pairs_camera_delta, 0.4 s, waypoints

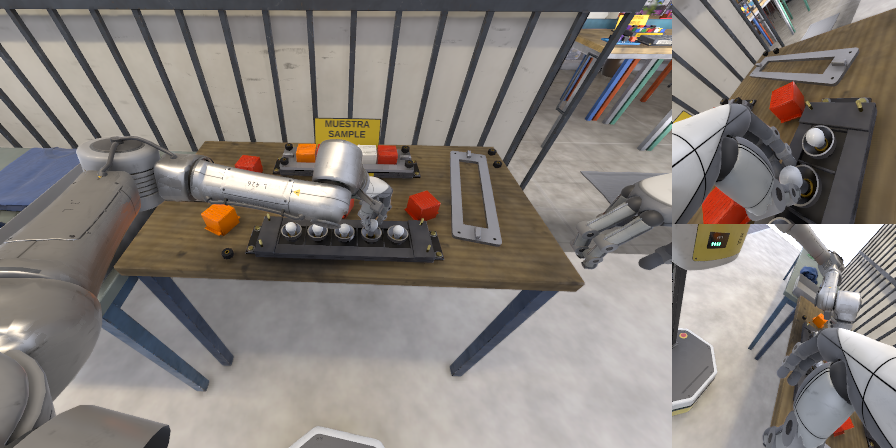R 381 47 365, 0 69 72, -98 -13 12, 59, tips 12 13 134, 26 88 135, 7 88 135, -11 44 71. L 89 -6 660, 0 69 72, -68 53 -51, 17, tips 16 -32 134, 25 -66 135, 6 -64 134, -11 -47 60. Base. Head 11 46. Camera 1409, 0 -69 -72

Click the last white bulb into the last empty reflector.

R: position x=+0 y=+0 z=+0 rotation rx=+0.0 ry=+0.0 rz=-0.1 grip=-1 thumb thumb_x=+0 thumb_y=-1 thumb_z=+0 index index_x=+0 index_y=+0 index_z=+0 middle middle_x=+0 middle_y=+0 middle_z=+0 ring ring_x=-1 ring_y=+0 ring_z=+0 | L: position x=-1 y=+1 z=+4 rotation rx=-0.8 ry=+0.5 rz=-0.5 grip=-15 thumb thumb_x=-1 thumb_y=-30 thumb_z=-12 index index_x=-3 index_y=+18 index_z=-7 middle middle_x=-1 middle_y=+13 middle_z=-7 ring ring_x=+0 ring_y=+0 ring_z=+0 | base forward=+0 left=+0 turn_left=+0.0
